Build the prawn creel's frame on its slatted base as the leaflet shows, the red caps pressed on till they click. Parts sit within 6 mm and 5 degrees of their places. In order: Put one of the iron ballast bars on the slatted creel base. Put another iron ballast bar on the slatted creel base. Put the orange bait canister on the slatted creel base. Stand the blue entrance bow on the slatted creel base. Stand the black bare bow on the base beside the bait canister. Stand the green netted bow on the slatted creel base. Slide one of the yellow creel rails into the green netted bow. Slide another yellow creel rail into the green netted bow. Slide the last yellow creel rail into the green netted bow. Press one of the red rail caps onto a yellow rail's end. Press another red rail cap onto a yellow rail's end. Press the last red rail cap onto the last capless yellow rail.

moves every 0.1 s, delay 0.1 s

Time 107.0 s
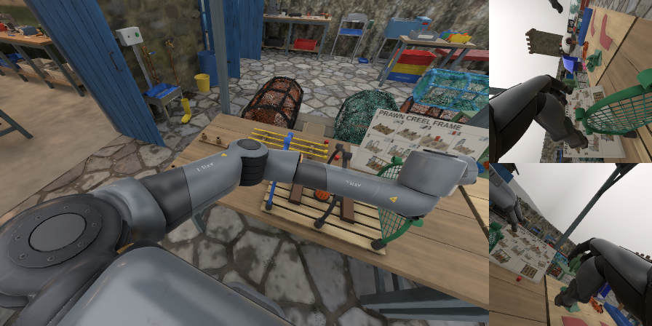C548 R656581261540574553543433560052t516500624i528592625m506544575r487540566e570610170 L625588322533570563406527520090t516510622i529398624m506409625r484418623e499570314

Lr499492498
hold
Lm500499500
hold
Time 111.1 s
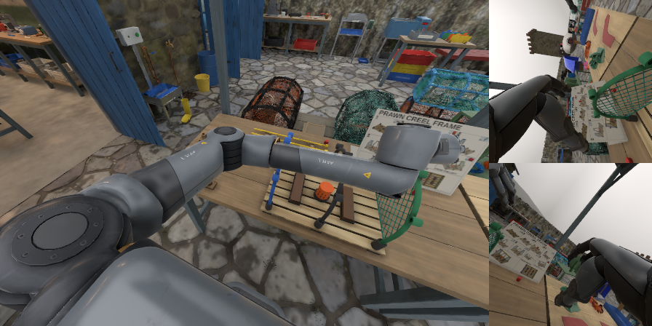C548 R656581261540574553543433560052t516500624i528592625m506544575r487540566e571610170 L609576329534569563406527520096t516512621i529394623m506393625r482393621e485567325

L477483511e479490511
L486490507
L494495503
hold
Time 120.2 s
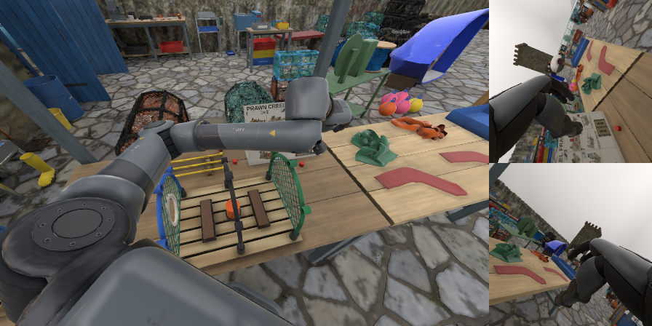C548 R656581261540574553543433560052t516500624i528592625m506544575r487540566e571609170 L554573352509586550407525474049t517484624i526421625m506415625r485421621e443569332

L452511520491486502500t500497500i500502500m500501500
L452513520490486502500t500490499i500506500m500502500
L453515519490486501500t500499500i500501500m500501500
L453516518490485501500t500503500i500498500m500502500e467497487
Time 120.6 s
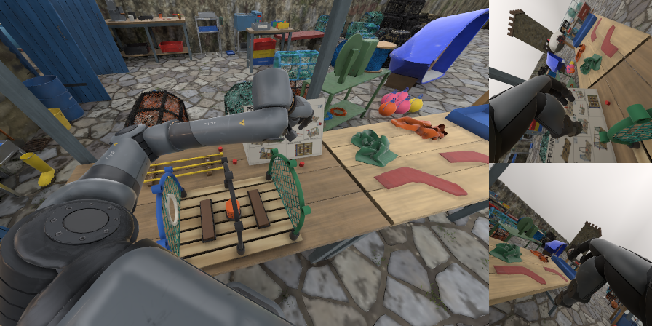C548 R656581261540574553543433560052t516500624i528592625m506544575r487540566e571609170 L532578360498593538414518452043t517482624i526424625m506419625r485421621e428570328

L453518516490485501500t500506500
L453519516491485501500
L453520515491485501500i500499500
L454521514490485501500
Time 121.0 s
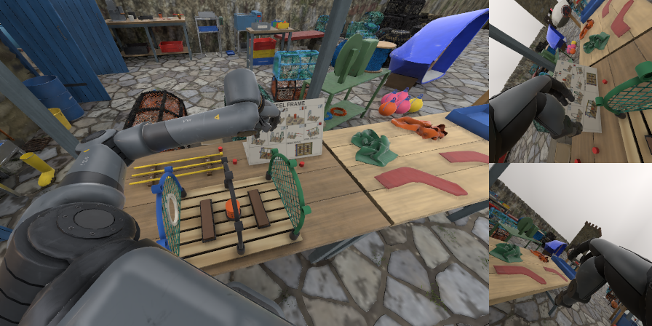C548 R656581261540574553543433560052t516500624i528592625m506544575r487540566e571609170 L511586367491597522427509432046t517485623i526422625m506421625r485421621e413569321

L454523514490485500500
L454523513491485500500
L453524512491485500500
L453524512491485500500
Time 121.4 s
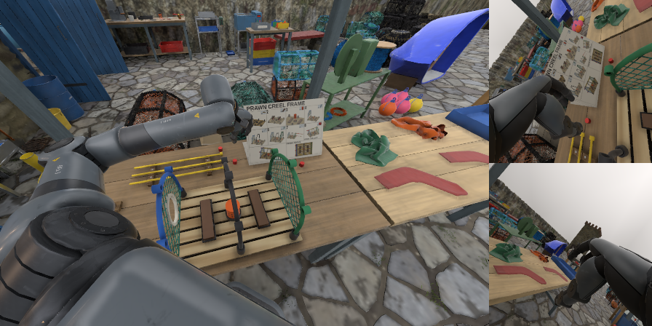C548 R656581261540574553543433560052t516500624i528592625m506544575r487540566e571609170 L491596372488599505445497417047t517485623i526422625m506421625r485421621e402568312

L453525512491485500500e484491484
L453525511490485501500e485490485
L454526511491485500500
L454526510491485500500
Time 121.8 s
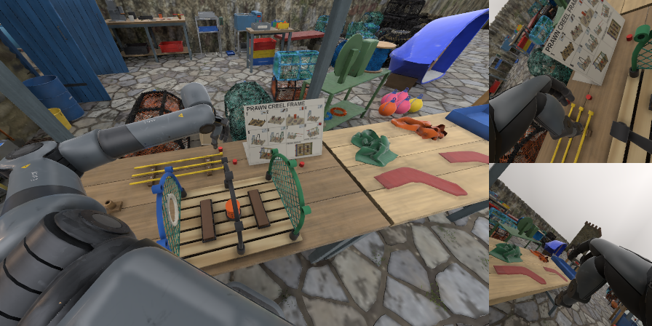C548 R656581261540574553543433560052t516500624i528592625m506544575r487540566e571609170 L470607377489599488465485408047t517485623i526422625m506421625r485421621e394564305

L453526510491485500500
L454527510491485500500
L454528509491485500500
L454528508491485500500
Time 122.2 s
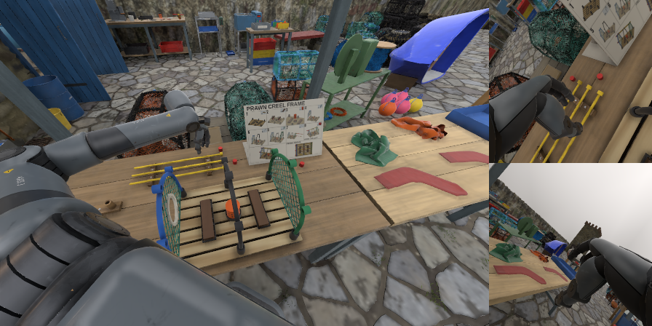C548 R656581261540574553543433560052t516500624i528592625m506544575r487540566e571609170 L450618381495596472486472405047t517485623i526422625m506421625r485421621e390564300

L454528508491485500500
L454528507491486500500
L455529507492486500500
L458530505493486500500
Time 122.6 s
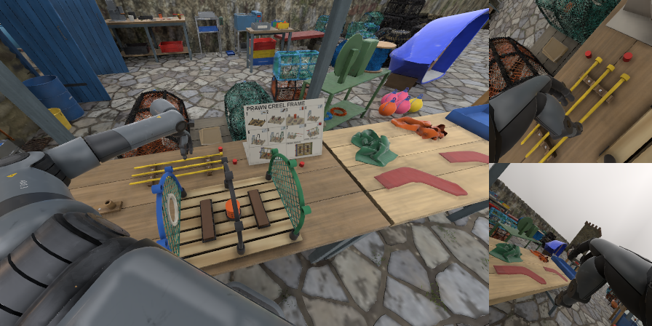C548 R656581261540574553543433560052t516500624i528592625m506544575r487540566e571609170 L429631383504591458507458410047t517485623i526422625m506421625r485421621e390567299

L472531498495490500500
L486529491497495501500
L496523489499498501500
L501515491
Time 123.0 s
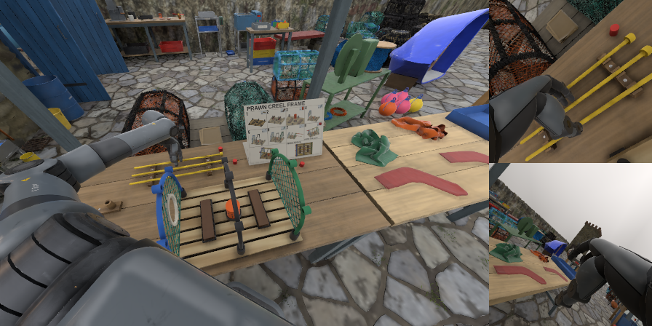C548 R656581261540574553543433560052t516500624i528592625m506544575r487540566e571609170 L417644383511587452520450416047t517485623i526422625m506421625r485421621e392572299

L502508495
hold
hold
hold
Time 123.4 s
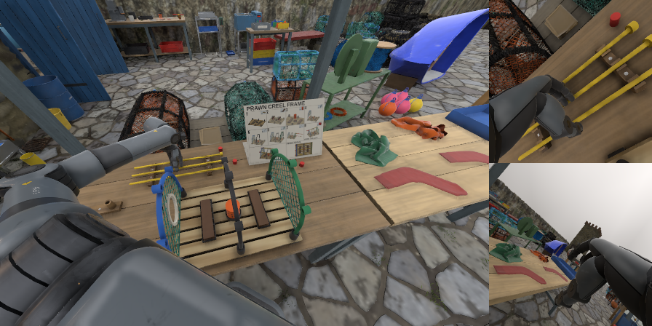C548 R656581261540574553543433560052t516500624i528592625m506544575r487540566e571609170 L417648380511587452521450416047t517485623i526422625m506421625r485421621e391573298

hold
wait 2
L500504498t500495500i500505500m500505500r500505500
L501509495
L502514491499501499500t500495500i500505500m500505500r500505500
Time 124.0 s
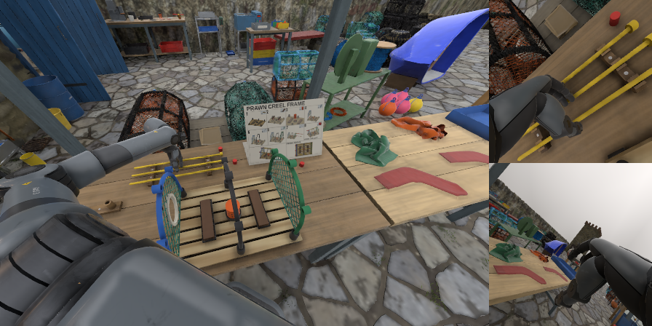C548 R656581261540574553543433560052t516500624i528592625m506544575r487540566e571609170 L417650380511587452521451416042t517483623i526424625m506424625r485423621e391573297

L502516489t500496500i500505500m500505500r500505500
L501519489t500497500i500505500m500503501r500505500
L502522487t500497500i500505500r500505500e499503496
L502522486496500498500t500496500i500505500r500505500
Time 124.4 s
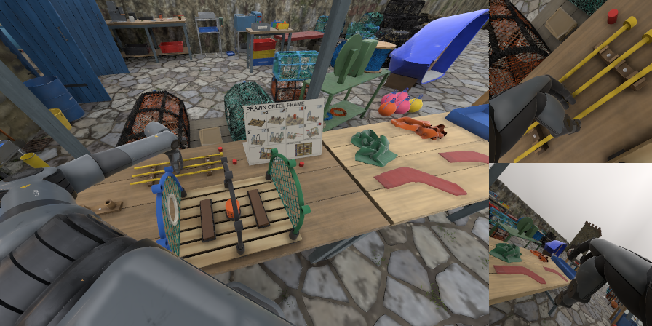C548 R656581261540574554543433560052t516500624i528592625m506544575r487540566e570610171 L417652380510589455521454414031t517478623i526431625m506432623r485430621e390574297

Li500505500m500502501r500505500
Lt500496500i500505500m500501502r500505500
Lt500496500i500505500r500505500
Lt500496500i500505500r500506500
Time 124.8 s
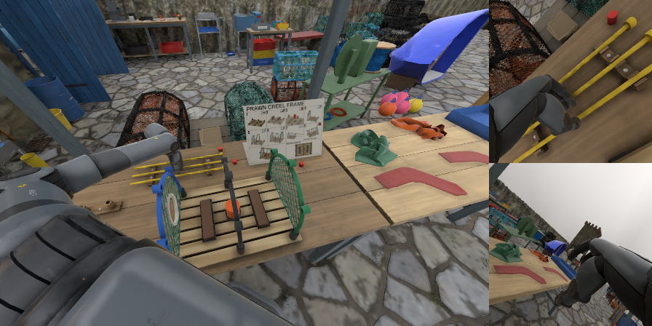C548 R656582261540574554543433560052t516500624i528592625m506544575r487540566e570610171 L417652380509590457520456412023t517474623i525437625m506432623r486436621e389573296

Lt500496500i500505500m500501502r500506500
Lt500496500i500505500r501506500
Lt500496500i500505500m500497501r501506500
Lt500496500i499505500r501506500
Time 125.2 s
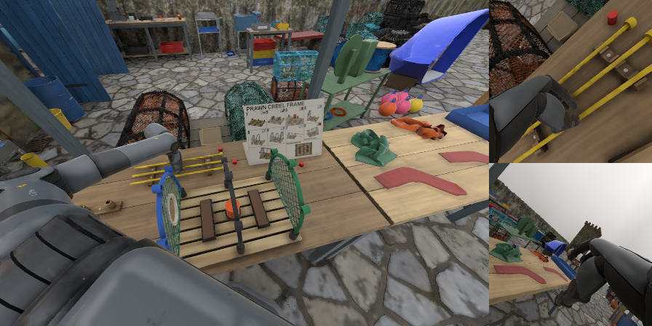C548 R656581261540574554543433560052t516500624i528592625m506544575r487540566e570610171 L417652380509590457520456412015t517469623i524443625m506433623r487443621e389573296

Lt500496500i500505500
Lt500496500m500495502
Lt500496500
Lt499496500
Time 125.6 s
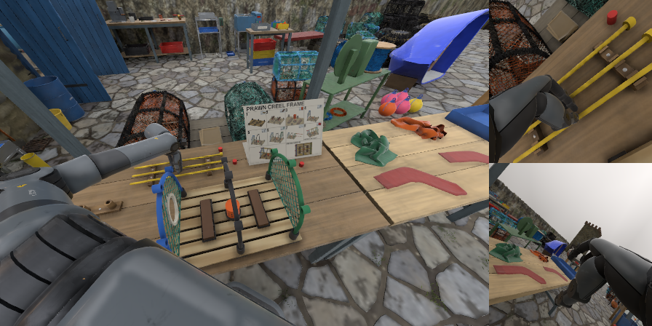C548 R656581261540574554543433560052t516500624i528592625m506544575r487540566e570610171 L417652379509590457520456412008t517465624i524448625m506431622r487448621e389573296

Lt499496500m500495503
Lt500496500m500495503
Lt500499500i500502500r500495500
Lt501494498i500505498m500497502
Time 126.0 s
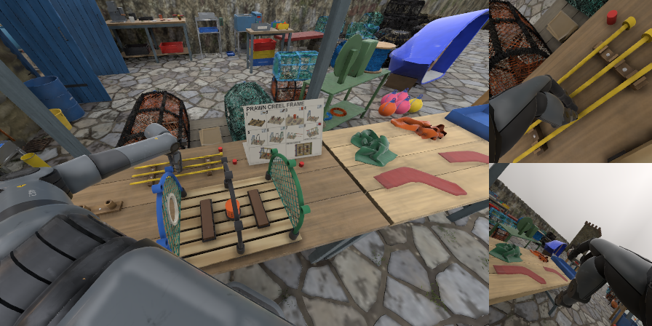C548 R656581261540574554543433560052t516500624i528592625m506544575r487540566e570610171 L417652379509590457521456412005t517461624i524448625m506431622r487448621e389573296

Lt502487495i499509496m500500502r500497500
Lt502481492i499511495m500501501
Lt502490496i499506497m500499502
Lt501501500i500502499m500496503
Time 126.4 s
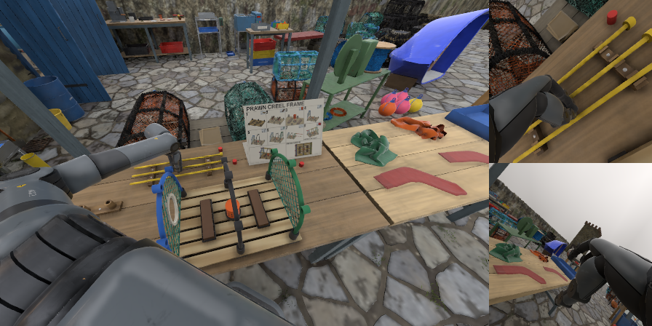C548 R656581261540574554543433560052t516500624i528592625m506544575r487540566e570610171 L417652379509590457521456413000t515457622i524449625m506432621r487444621e389573296

Li500502499
hold
hold
hold
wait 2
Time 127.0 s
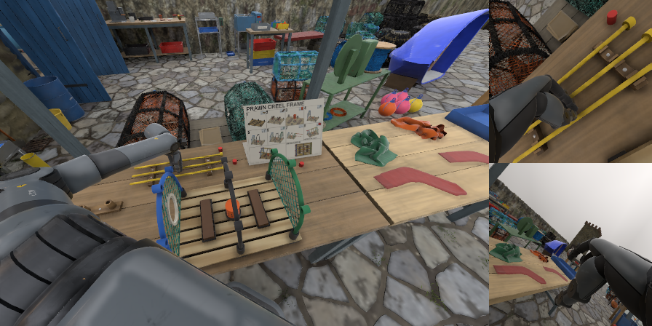C548 R656581261540574554543433560052t516500624i528592625m506544575r487540566e570610171 L417652379509590457521456413003t516460623i524449624m506431622r487444621e389573296

L501520488t501501500i500499500m500496503r500498500
L501519489t500511501i501488502m500493503r499490501
Lt500522501i502479501m500491503r499485500
Lt500523501i502476500m500490503r498482500
Lm500489503r499486499
Lm500488503
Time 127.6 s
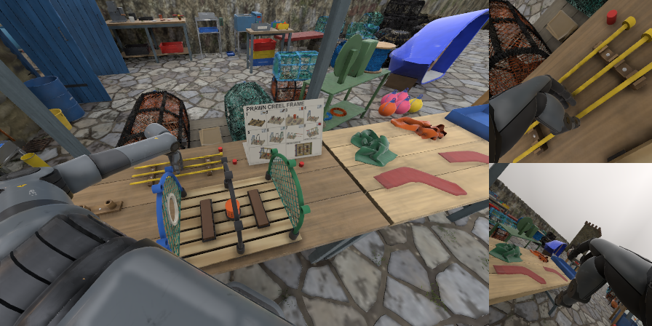C548 R656581261540574554543433560052t516500624i528592625m506544575r487540566e570610171 L417652379509590457520456413036t516481624i526427625m506430622r485427622e389573296

Lm500487504
L500520491i500495500m500487504r500497500
Li501495499m500486504r500497500
L500520492i501495500m500485504
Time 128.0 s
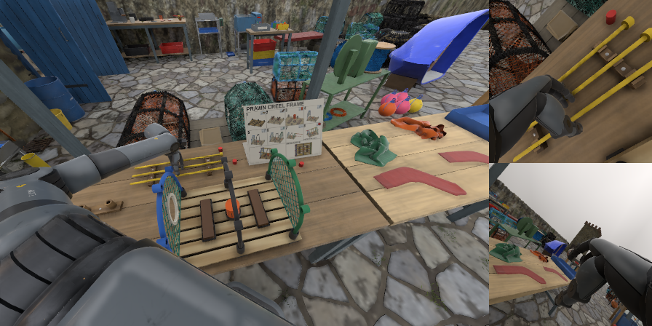C548 R656581261540574554543433560052t516500624i528592625m506544575r487540566e570610171 L417652379509590457521456413043t516485624i526424624m506427623r485422621e389573296

L499517494i501494500m500485504
L499512497m500484504
L498506502m500484503
L497499506m500484503r500501500
L497496507m500485502
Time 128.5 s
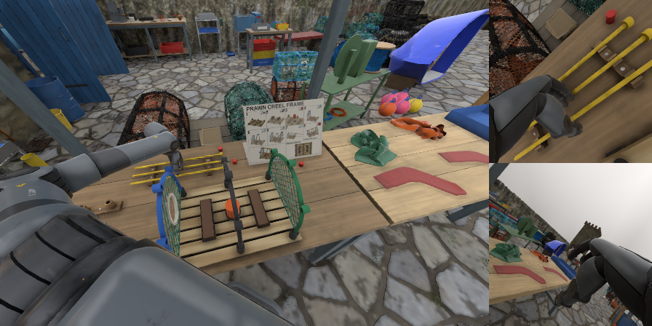C548 R656581261540574554543433560052t516500624i528592625m506544575r487540566e570610171 L417651379510589455520454414047t516485624i527421624m506423625r484420621e389572297

L497494507
L498497504498500499500i500502501
Li500503500m500493500
Lm500497500
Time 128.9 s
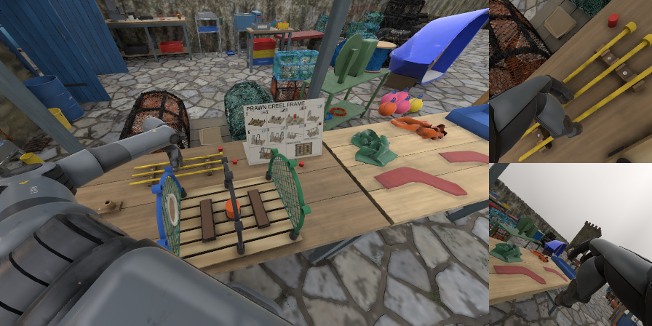C548 R656581261540574553543433560052t516500624i528592625m506544575r487540566e571609170 L417648380511587452520450415053t516485624i527418625m506414626r485421621e391572298

Li500502500m500498500
Lm500501500
Lm500502500
L500501500m500503500
